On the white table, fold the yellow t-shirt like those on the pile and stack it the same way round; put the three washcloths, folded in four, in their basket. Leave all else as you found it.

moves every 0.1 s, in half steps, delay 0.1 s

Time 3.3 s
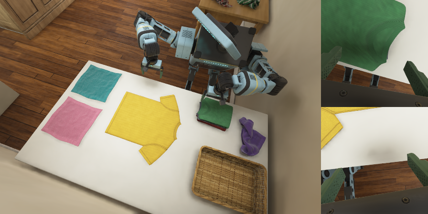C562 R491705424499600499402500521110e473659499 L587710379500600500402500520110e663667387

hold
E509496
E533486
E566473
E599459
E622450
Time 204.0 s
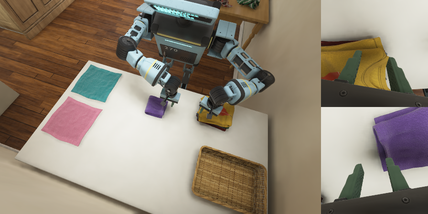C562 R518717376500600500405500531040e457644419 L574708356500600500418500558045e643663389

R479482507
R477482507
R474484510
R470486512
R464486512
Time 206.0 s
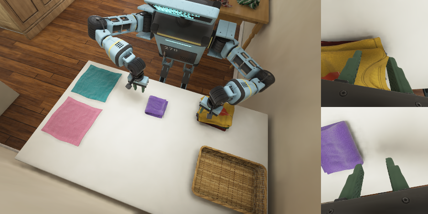C562 R470706394501600500405500531040e417637446 L574708356500600500418500558045e643663389

R445498520e469502541
R445498520e470502543
R449498518e472502543
R455500518
R472500511
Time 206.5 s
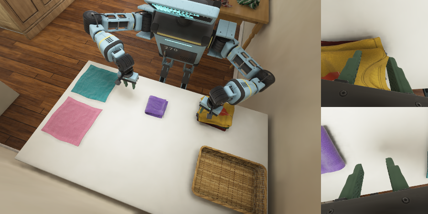C562 R456705400500600500405500531040e409638457 L574708356500600500418500558045e643663389

hold
hold
hold
L481500506500498500500
L462500512500496500500
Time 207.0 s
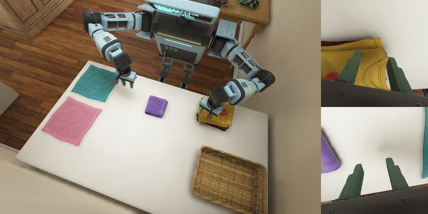C562 R453705401500600501405500531040e407639460 L574708356500600500418500558045e643663389

L454500515500494500500
L453500517500492500500
L451500518500492500500
L449500516500494500500
L445500518500494500500
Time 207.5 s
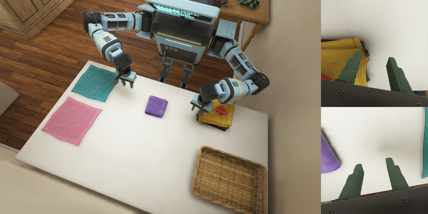C562 R453705401500600501405500531040e407639460 L561708361500600500415500552045e634664384

L443502518500492500500
L442502521500492500500
L442502521500492500500e451496484
L440502521500492500500e449494485
L439500519500490500500
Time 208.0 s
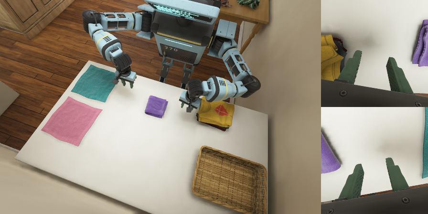C562 R453705400500600501405500531040e407639460 L543708366500600500411500545045e618663379

L439502519500490500500
R500500500498500501500 L439500519501492502500
L440502521501492502500
L440502521500490500500
L440504521500490500500
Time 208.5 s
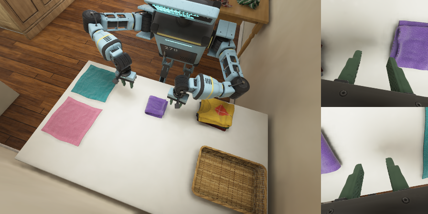C562 R453705401500600500405500531040e407639460 L528709371500600500408500538045e606664377

L441504519500490500500
L441504519500490500500e442492502
L441504519500492500500e447494504
L443502520498492501500
L447504519500492500500
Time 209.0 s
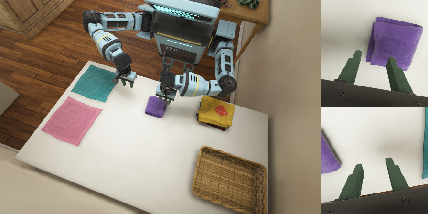C562 R453705401500600500405500531040e407639460 L510710377500600500404500529045e586664377

L450508516499494498500
L452510515499496496500
L455516517498498492500
L457524516497498490500
L460532513497500490500
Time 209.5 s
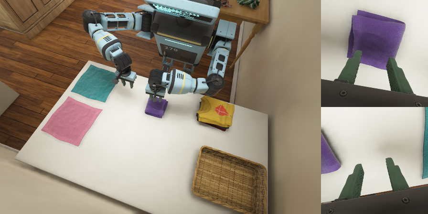C562 R453705401500600500405500531040e407639460 L499713381505600499403505525045e574664380

L462536512498500492500
L466536513498500492500
L470534512498500492500
L471532509498500492500
L473530509498500494500
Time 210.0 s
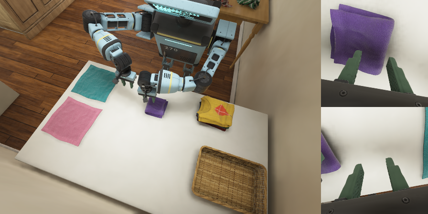C562 R453705401500600500405500531040e407639460 L488723385514599497404515525045e558668388

L483518505
hold
hold
hold
R490498503 L502506499
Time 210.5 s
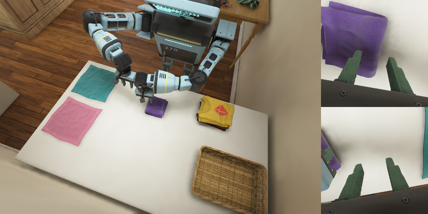C562 R453705401500600500405500531040e407639460 L486725385515599496404516525045e555669389

R482496508 L502512499
R476494512 L503516501e497502499
R475492512 L503518501
R471492514 L504520499
R470492512 L504522499
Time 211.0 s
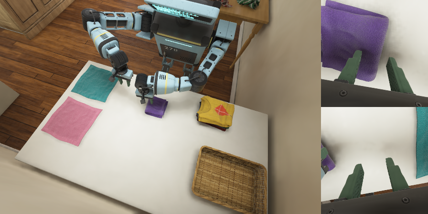C562 R448704403500600500405500531040e405640465 L487729385515599496404516525045e555670389

R468494512 L502522499
R469492514e490496528 L500522500
R469492514 L500522500
R471492514 L500520500
R472494511 L500520500
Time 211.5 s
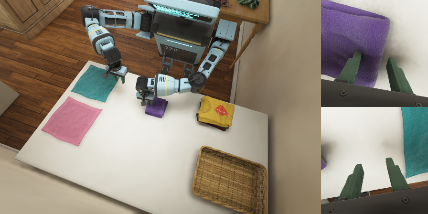C562 R439702407500600500405500531040e401640472 L487735385515599496404516525045e556673389

R472494511 L501520502499500498500
R474494510 L501518502
R480494511 L500514500
R489496506
L500506500
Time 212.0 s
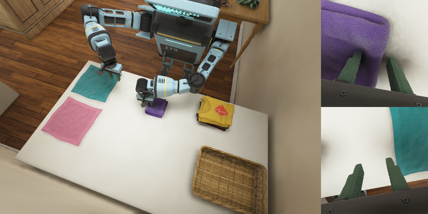C562 R433700410500600500405500531040e399642478 L487739385516599496405517525045e555676390

hold
hold
L502504499500500500496
L506504498499500498492
L506504498499500496500
L506504498499500496495
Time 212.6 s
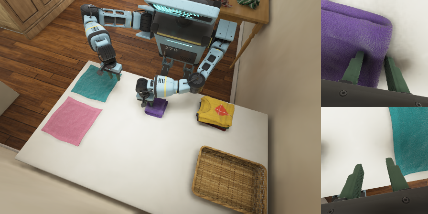C562 R433700410500600500405500531040e399642479 L488739385517598495405518525037e555676390

L506504498499500496500
L506504498498500494495
L508506498499500492500
L506504498500500494495
L508504498498500492500
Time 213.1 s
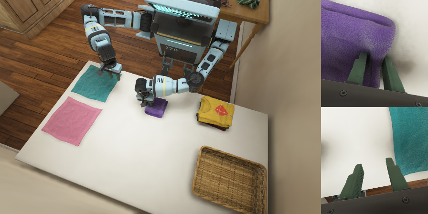C562 R433700410500600500405500531040e399642479 L489739385522597494406523525027e553675391

L506504498497500490494
L506506498496500489500
L506506498496500487500
L506504498
hold
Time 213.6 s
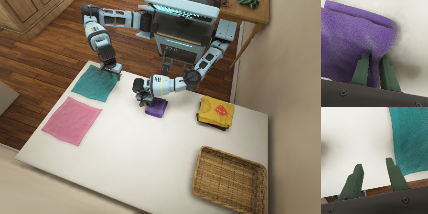C562 R433700410500600500405500531040e399642479 L490739385531595491409533524019e549675394

hold
L502504499502498499490
L502504499502498499490
L502506499500500500491
L502506499500500500493
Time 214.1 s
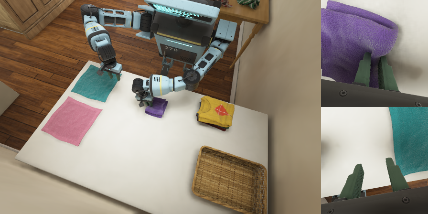C562 R433700410500600500405500531040e399642479 L491739385533594492409534524014e548675395

L502504499500500500493
L501504497500500500493
hold
hold
hold
L506490498
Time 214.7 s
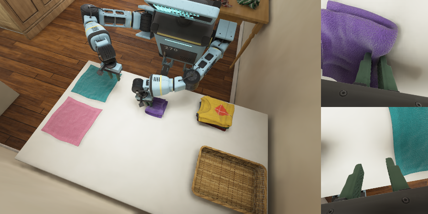C562 R433700410500600500405500531040e399642479 L491739385533594492409534524013e548675395

L508474498
L510464497e508474487
L510460499
L511458496
L512458498
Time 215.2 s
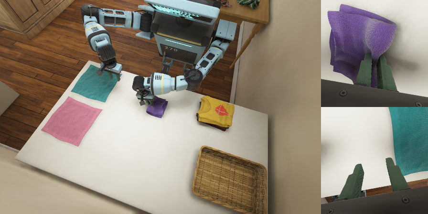C562 R433700410500600500405500531040e399642479 L492732384533594492409534524011e551670392

L513458496497502499500e511466488
L515458495e513454488
L517454493498502501500e515448487
L520452491498502501500e519448488
L524450488496502501500e524446488
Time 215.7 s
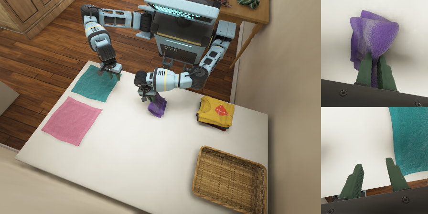C562 R433700410500600500405500531040e399642479 L496720383532594490409534524011e555660388

L525448486496504501500e524442490
L526448483496504501500e529446491
L530450482496504501500e532456490
Re500500500 L531450480496504501500e534450493
R500500500 L533452479496504499500e533446498
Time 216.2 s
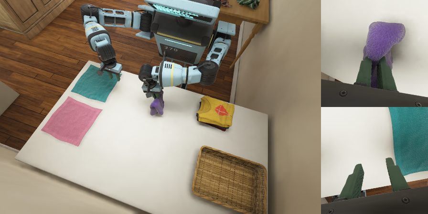C562 R433700410500600500405500531040e399642479 L503706379531594485409534526011e563646385

L534456476496502499500
L536462476496502501500
L538470475496504501500
L538476475
L538480475
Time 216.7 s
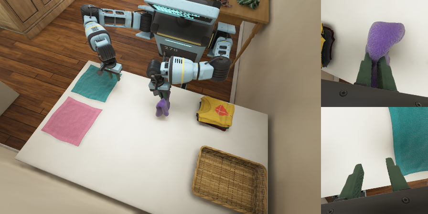C562 R433700410500600500405500531040e399642479 L513695372529594481410534528011e573636384

L538482475
L540482475
L544482473e542488495
L543484471e541486497
L545484471
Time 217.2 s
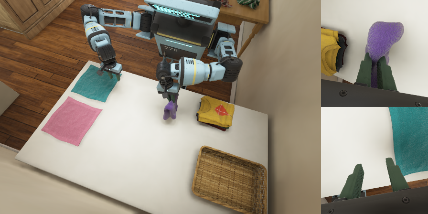C562 R433700410500600500405500531040e399642479 L524690365529593480410534528011e584634382

L545486471
L545484469
L547486470
L547488470
L548488468
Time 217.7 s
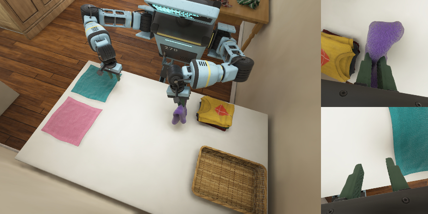C562 R433700410500600500405500531040e399642479 L537686357529594480410534528011e596632381

L548488468e541494504
L550490467e542492506
L548490468498500501500
L548492466
L548492466
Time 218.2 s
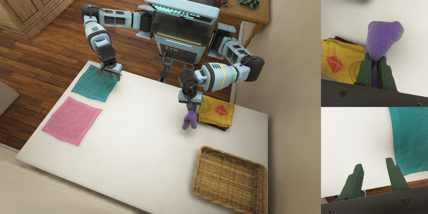C562 R433700410500600500405500531040e399642479 L550683348529593480410534528011e608632382

L548494468
L547494468
L547494468
L547494468e528496508
L547496468
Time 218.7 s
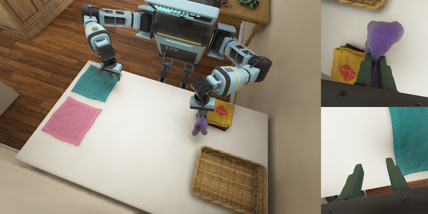C562 R433700410500600500405500531040e399642479 L563681339529593480410534527011e617633383

L545496469
L543498470
L543496470
L541498472
L541498472
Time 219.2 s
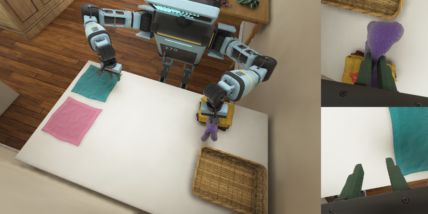C562 R433700410500600500405500531040e399642479 L576681331529593480410534528011e624634384

L538500473
L534500476
L520500485
hold
hold
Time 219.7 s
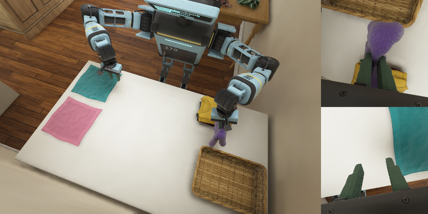C562 R433700410500600500405500531040e399642479 L585680325530593480410534527011e628635385

hold
hold
hold
hold
hold
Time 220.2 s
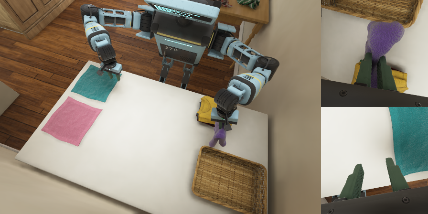C562 R433700410500600500405500531040e399642479 L585680325530593480410534527011e627635385

hold
hold
hold
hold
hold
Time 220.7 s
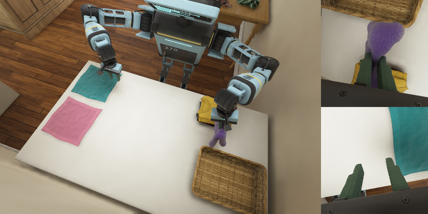C562 R433700410500600500405500531040e399642479 L585680325530593480410534527011e627635385

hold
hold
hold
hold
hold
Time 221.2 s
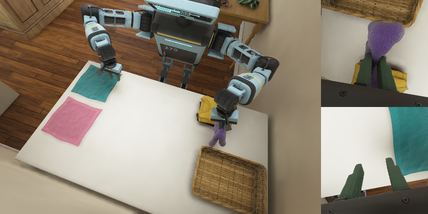C562 R433700410500600500405500531040e399642479 L585680325530593480410534527011e627635385

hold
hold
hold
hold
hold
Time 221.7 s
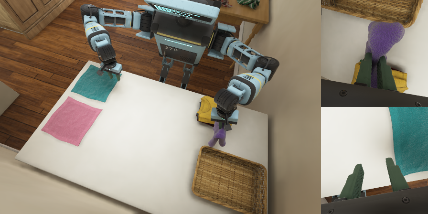C562 R433700410500600500405500531040e399642479 L585680325530593480410534527011e627635385

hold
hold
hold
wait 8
B503503500
B509509500
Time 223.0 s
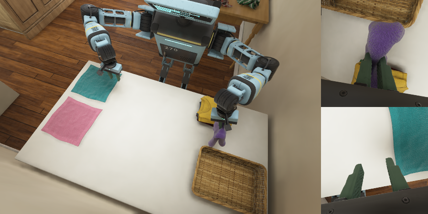C562 R433700410500600500405500531040e399642478 L585680324530593480410535527011e628635385

B515516500
B520522500
B525527499
L502500499 B529531499
B530533499
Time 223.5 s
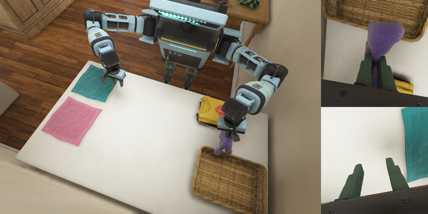C562 R440700397500600500405500531040e405642468 L592680312530593480410534528011e634635374

B531534500
B531533500
B529532500
B527529499
B523525499
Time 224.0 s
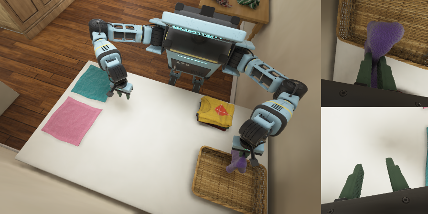C562 R452700375500600500405500531040e418642446 L604680290530593480410534528011e646635352

B518519500
B512513500
B506507500
hold
hold
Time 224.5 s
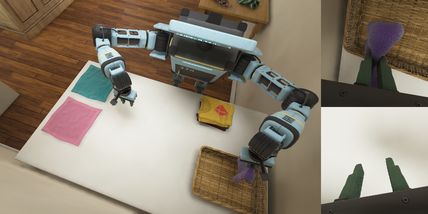C562 R457700366500600500405500532040e424642435 L610681280529593480410534528011e652635341

hold
hold
hold
hold
hold
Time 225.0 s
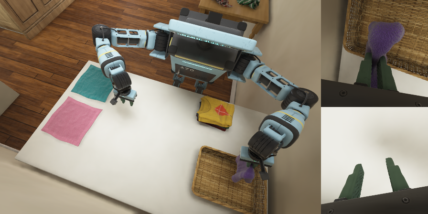C562 R457700366500600500405500532040e424642435 L609680281530593480410534528011e652635341

hold
hold
hold
E504498
E522492
E548484
